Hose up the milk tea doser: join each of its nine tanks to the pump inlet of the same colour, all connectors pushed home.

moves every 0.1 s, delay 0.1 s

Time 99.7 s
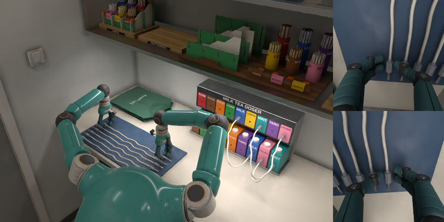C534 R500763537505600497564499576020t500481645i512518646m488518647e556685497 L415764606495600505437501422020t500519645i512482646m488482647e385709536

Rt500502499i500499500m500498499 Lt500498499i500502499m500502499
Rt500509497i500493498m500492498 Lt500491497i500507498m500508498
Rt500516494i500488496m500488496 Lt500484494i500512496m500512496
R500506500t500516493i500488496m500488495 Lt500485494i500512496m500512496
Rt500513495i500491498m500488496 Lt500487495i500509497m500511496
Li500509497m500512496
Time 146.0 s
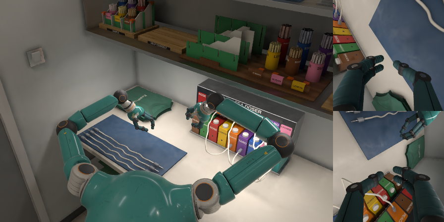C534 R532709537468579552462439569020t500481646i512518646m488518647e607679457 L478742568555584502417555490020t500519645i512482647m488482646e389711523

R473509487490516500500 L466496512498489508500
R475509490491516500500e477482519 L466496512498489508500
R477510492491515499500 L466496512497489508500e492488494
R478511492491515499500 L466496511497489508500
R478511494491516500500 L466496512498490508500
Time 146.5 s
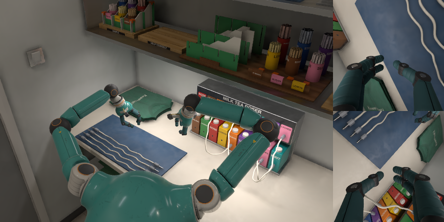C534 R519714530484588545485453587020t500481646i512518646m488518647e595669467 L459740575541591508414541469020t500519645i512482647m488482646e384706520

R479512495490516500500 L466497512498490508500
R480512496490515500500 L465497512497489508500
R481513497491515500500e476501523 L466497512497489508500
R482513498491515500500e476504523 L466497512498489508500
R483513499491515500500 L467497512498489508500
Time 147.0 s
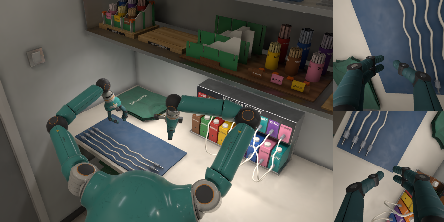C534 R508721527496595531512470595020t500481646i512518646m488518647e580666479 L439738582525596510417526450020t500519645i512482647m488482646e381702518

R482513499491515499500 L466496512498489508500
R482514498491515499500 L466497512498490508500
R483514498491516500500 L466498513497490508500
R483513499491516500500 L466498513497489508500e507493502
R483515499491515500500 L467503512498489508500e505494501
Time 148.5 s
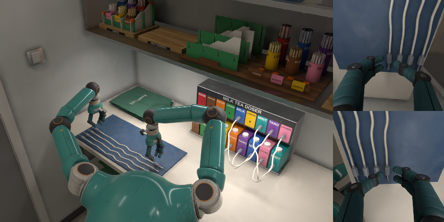C534 R490754525506600497562499578020t500481646i512518646m488518647e553678499 L405754593495600505437501423020t500519645i512482647m488482646e384704520

hold
hold
R500506500 L501508501
R500512500500501500500 L501517501
R500514500 L501518501
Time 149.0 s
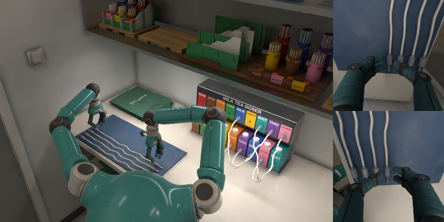C534 R490756525506600497562499578020t500481646i512518646m488518647e553678500 L405756593495600505437501423020t500519645i512482647m488482646e383705520

R500512500 L500513501500499500500
R500511500 L500510500
R500511500 L500510500
R501510501 L501511501
R501509501 L501509501
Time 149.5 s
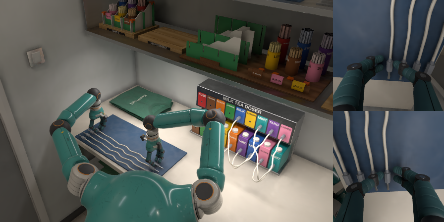C534 R490762525506600497563499578020t500481646i512518646m488518647e553682501 L406763593495600505437501422020t500519645i512482647m488482646e383708520

R501506501 L500507500
hold
hold
Rt500503499i500498500m500497499 Lt500497499i500503499m500502499
Rt500510496i500493498m500492497 Lt500491497i500508498m500508498
Rt500516494i500488496m500487496 Lt500484494i500513496m500512496
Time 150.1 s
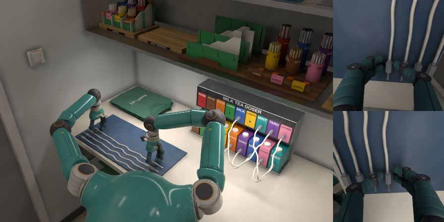C534 R490763525506600497563499578020t500481645i512518646m488518647e553683502 L406764594496600505437501422019t500518645i512482646m488482646e383709520

Rt500515494i500488496m500488496 Lt500485494i500512496m500512496
Rt500512495i500491497m500488496 L499505500t500487495i500510497m500512496
Rt500512495i500491497
hold
Li500510497
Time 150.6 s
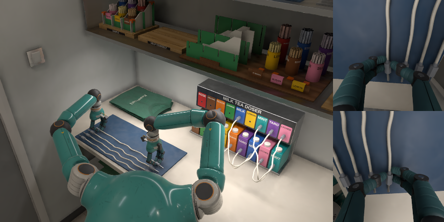C534 R490764525506600497563498578009t500488643i512513644m488514646e553683502 L406764594496600506437502422008t500512643i512488645m488486646e383709520

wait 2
R501495501500498500500e500493497 L500495502500503499500
R502485503502496500500e503490495 L502484504500505498500
R504472505504493500500e506485492 L504469505500508496500
R506466505505491500500t500508497i500494498m500492497e510482489 L507460505501510494500t500492497i500507498m500509497
R508461505506490501500e513481487 L512456502501512492500
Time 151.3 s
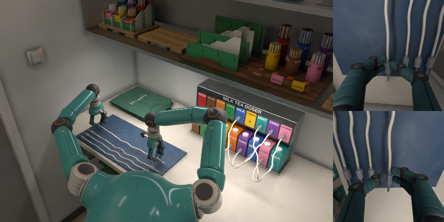C534 R491755527506600502556495583009t500488643i512513645m488514646e554679500 L408755596501600506430505428008t500512643i512488645m488486646e385707521

R509461504506488501500t500508497e516481485 L519458497501513491500
R512465502507487501500i500494498e518484485 L527463489502514491500t500491496
R513472498507486501500 L534471481502514491500
R514477496507486501500 L537478475502514490500
R514480495507487501500 L538483473502513490500e487497492
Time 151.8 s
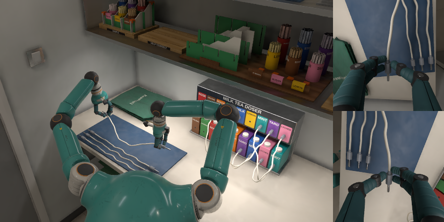C534 R497737528502599516535485592009t500488644i512513645m488514646e564670492 L422735590520598506417520449009t500513644i512488646m488486646e385700520

R515484494507487501500 L539487472501512490500t500490496i500508497m500510497e489496492
R516485493507486501500 L540488471501512490500t500488495i500509496m500511496e492500495
R516487492506486501500 L540490470502512491500t500486494i500510495m500513495e494505498
R516487492507486502500t500509496i500493498m500491497 L541491470502512491500t500488495i500509496m500512496e496503498
R516490491506486502500t500508497i500494498 L540493470501511491500t500491497i500507498m500509497e498501499
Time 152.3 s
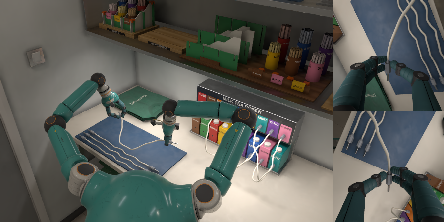C534 R506727525493596528511473596009t500488644i512512645m488514646e578668483 L445728574538592504412537470008t500512644i512489645m488486646e380700517

R517491491506486501500t500510496i500493498m500490497 L540493470501511491500t500490496i500508497m500510496
R517490491507487501500t500512495i500491497m500488496 L540491470502511490500t500490496i500507497
R517491491506487501500t500514494i500490496m500487495 L540494470501511491500
R516491491506486501500 L540494470501511491500
R517492490506486502500t500514494i500490496 L540493471502511491500e508504506
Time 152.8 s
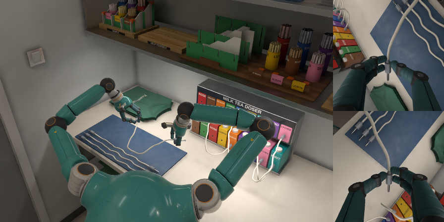C534 R515722520482591537487461591008t500488644i512512645m488514646e593671471 L467724557553585497415552490008t500513644i512489646m488486646e380702517

R517492490506486502500m500486495 L540493470502511491500e509503506
R516491491506487501500 L539493471502511491500e513503508
R513492493505489501500 L533494476501510492500
R511494494504491501500 L526496481501508494500
R508496496503493501500t500512495i500491497m500488495 L518498486500505496500
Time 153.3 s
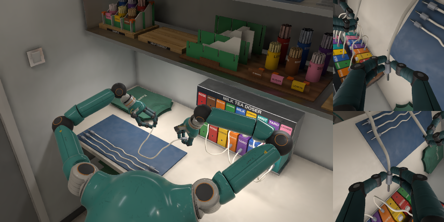C534 R523717515470586541467450580008t500488644i512512645m488514646e605676458 L488720542564576488424565508008t500513644i512489646m488486646e386704521

R505497497502495500500t500509497i500493498m500490497 L513498490500503497500
R503499499501498500500m500490496 L507499495500502498500
Rt500510496
R500500500
hold
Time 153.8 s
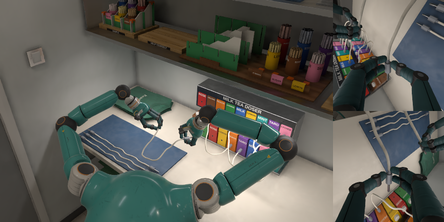C534 R525716514467585542463448577009t500487644i512512646m488514647e608679453 L493719539566573485427568512008t500513644i512489646m488486646e389705523

B500500499
B502499489
B504499473
B507498456
B509497445
B509497441
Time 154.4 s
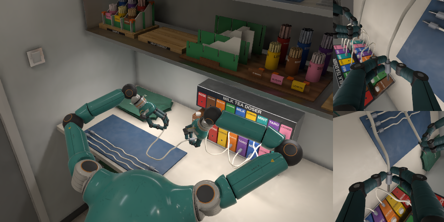C534 R533716512470585544469448579009t500487644i512512646m488514647e611679445 L503719539565573480429568517008t500513644i512489646m488486646e398705531

B508497445
B507498455
B505499470
B502500488
hold
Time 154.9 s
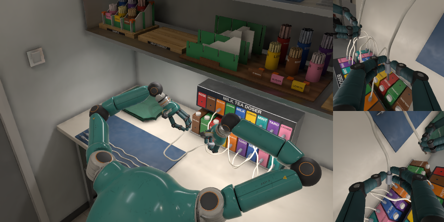C534 R552716504479585549484448584009t500487644i512512646m488514647e616679423 L527719536560573468433568530008t500513644i512489646m488486646e423705547

hold
hold
hold
hold
hold
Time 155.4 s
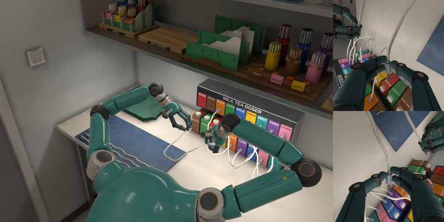C534 R552716504479585549484448584009t500487644i512512646m488514647e616679423 L527719536560573468433568530008t500513644i512489646m488486646e423705547

L500501500
R503498497501497500500 L500509500
R506496494503494500500 L500518500
R510494491505491500500 L501528500
R512492489506489500500 L502536500
R514491489506487500500t500512495i500492497m500489496 L504541503500501499500
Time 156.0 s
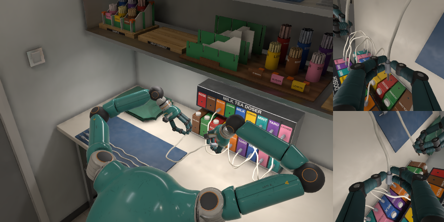C534 R554715502475583550477444580009t500487644i512512646m488514647e618681417 L527726536560573468433568530008t500513644i512489646m488486646e422709548

R516491490507485499500t500513494i500491496m500487495 L508541508501503498500e502520501
R520492497507485499500t500515493i500489495m500486494 L515539515501505497500e512521502
R525493505507485500500t500516492m500485494 L521533522501507495500e521524502
R530495516507486500500t500513494i500490496m500487495 L527526526500510494500e530523502
R532497525507487500500t500510496i500493497m500490496 L530521527500511494500t500489495i500508497
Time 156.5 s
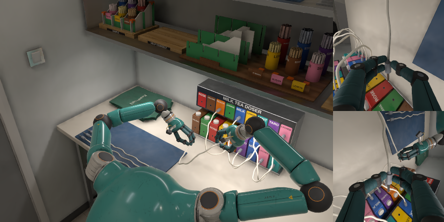C534 R564710499461576552457435563008t500488644i512512646m488514646e619686404 L534747542561570464439571536008t500513644i512489646m488486646e426722548

R533499532507488500500 L535517523501510494500m500510496
R532499534506490500500 L538513516502508494500t500490496
R529500532505492500500 L537509504501505496500t500488495i500509497m500511496
R524500528504493500500e501500523 L532504494501502498500t500486494i500510496m500512495
R519500523504495500500 L526501490t500488495i500509497m500511496
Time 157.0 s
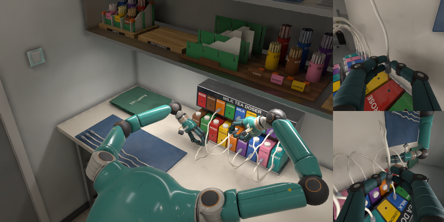C534 R580709514450570551447429546009t500488644i512512646m488514647e620688414 L551756551561565454453576545008t500513644i512489646m488486646e450730548

R515499518503496500500 L521499490t500490496i500507497m500510497
R511500513502497500500 L515500492500500500500
R507500509502498500500 L510500494i500508497
R504500506 L506500497m500510496
R502500503 L503499498
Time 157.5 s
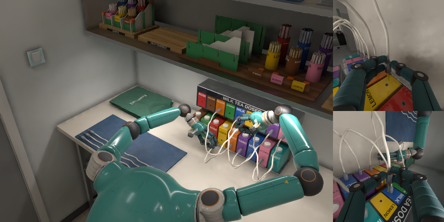C534 R589709525445567550444426537008t500488644i512512646m488514647e620689423 L563757546561564453455576546008t500513644i512489646m488486647e459730546

R501500501
hold
hold
L502500503500499499500t500483492i500513495m500515494
L504500506501499499500t500478488i500517492m500519491
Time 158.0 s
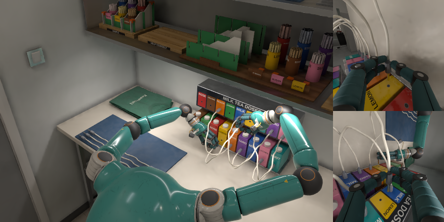C534 R590709526445567551444426537008t500488644i512512646m488514647e620689424 L564756546561564453455576546008t500513644i512489646m488486647e460729545

L505499507t500477488i500517492m500520491e506494499
L506499506
L505500505
L504500504
L503499504501499499500
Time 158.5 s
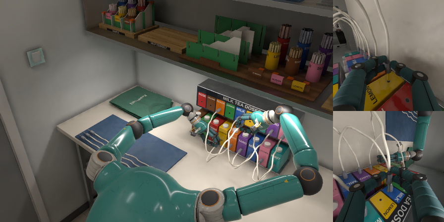C534 R590709525445567551444426537008t500488644i512512646m488514647e620689424 L567756549562564454455576546007t500512644i512489646m488486646e463728545

L503500503
hold
hold
hold
L504499505t500474485i500520490m500523489
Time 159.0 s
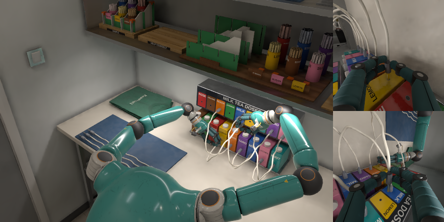C534 R590709526445567551444426537008t500488644i512512646m488514647e620689424 L568756550563564455455576546007t500512644i512489646m488486646e464728544

L508499510t500472483i500522489m500525488
L509500512500499500500i500523488m500525487
L508500513501498499500t500470481i500525487m500527486
L509500513t500466477i500528485m500530484
L510500515t500463473i500531482m500533481
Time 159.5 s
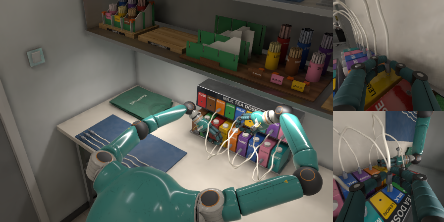C534 R589709525445567551444426537008t500488644i512512646m488514647e620689424 L571756554563564455455576546006t500511644i512489646m488487646e470726542

L508500511t500462471i500532480m500534479
hold
L502499503i500532481
L500499499500499500500
L499499499
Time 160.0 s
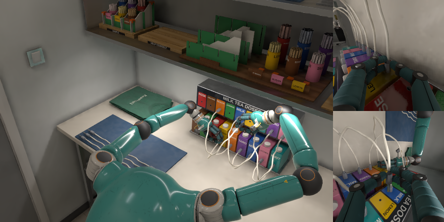C534 R589709525445567551444426537008t500488644i512512646m488514647e620689424 L572756556563564456455576546006t500511643i512489645m488487646e473725541

L500499499
hold
hold
R501501501499499499500 L500500499t500463472i500531481m500534480
R501502501498500498500 Lt500471481i500523487m500526486
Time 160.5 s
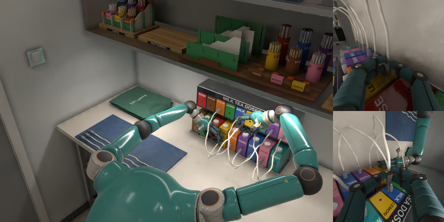C534 R590709526445567550444426537008t500488644i512512646m488514647e620689424 L572756555563564455455576546006t500511643i512490645m488487646e473725541

R501502502498500496500 Lt500491496i500507497m500509496
R502503503497500495500 Lt500506502i500494501m500497500
R502504503496500495500 Lt500508502i500492501m500495500
R502504504495500495500 L498499499t500508502i500492501
R502504504495500495500 L490496498i500496501
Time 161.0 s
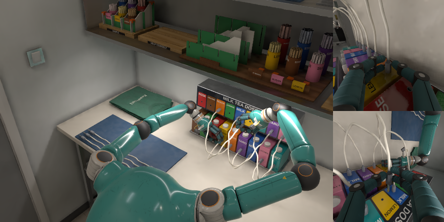C534 R591711527450573547439432540008t500488644i512512646m488514647e619688427 L572756555563564455455576546014t500516645i512485646m488484646e472725541

R502504504496500495500 L481493497t500501500i500499500m500499500
R501504504496500494500 L469491499e462501513
R501504503495500494500 L459491500500499501500e454499514
R502504504495501495500 L454490499500496503500e448498512
R502505504495500495500 L455489496499492505500e448494509
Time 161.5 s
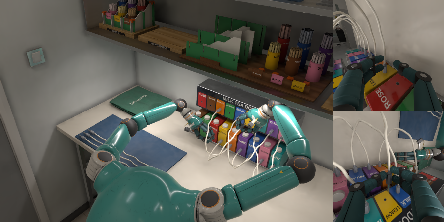C534 R592714529459583539432444547008t500488644i512512646m488514647e618686433 L556752554563565457453576545021t500520646i512482647m488482647e456726547

R502504504496500494500 L465486493498489507500
R502504504496500494500 L475484490498486509500
R503505504495500495500 L482485488498485510500
R503504505495500495500 L486484488498485510500
R505504506496500494500 L487485489499485510500
